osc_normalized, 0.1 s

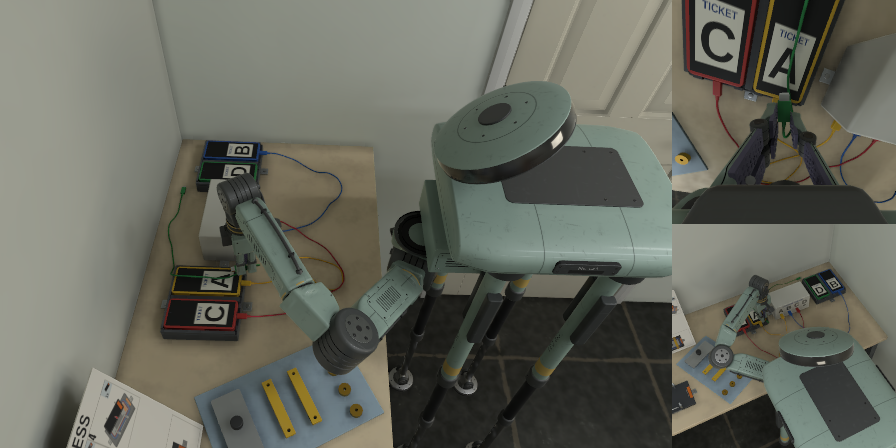R 628 3 947, 2 -3 -100, 29 -96 3, 15. Base. Camera 469 761 1983, -4 -65 -76, -100 0 5

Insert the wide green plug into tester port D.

[-0.115, -0.048, -0.005, 0.003, 0.005, -0.115, 1.00, 0.000, 0.000, 0.000]
